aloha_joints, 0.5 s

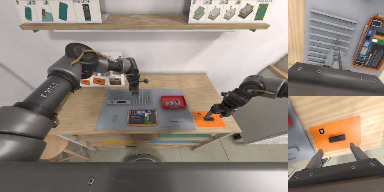R joints 98 66 -124 109 -63 -6 -50, 415 -472 80, 0 0 -100, 1 -100 0, 86. L joints 92 0 -126 67 -51 17 -107, 598 51 68, 1 -11 -99, -100 0 -1, 17. Torso joints 781. Base. Head 0 52. Camera 125 0 670, 61 0 -79, 0 -100 0
[1.610, 0.003, -2.201, 1.168, -0.886, 0.295, -1.876, 0.15, 1.702, 1.150, -2.164, 1.897, -1.108, -0.096, -0.870, 0.78, 0.781, 0.000, 0.000, 0.000, 0.000, 0.908]

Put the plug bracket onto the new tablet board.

[1.576, -0.024, -2.207, 1.117, -0.867, 0.298, -1.883, 0.15, 1.701, 1.150, -2.164, 1.895, -1.107, -0.096, -0.871, 0.78, 0.781, 0.000, 0.000, 0.000, 0.000, 0.908]
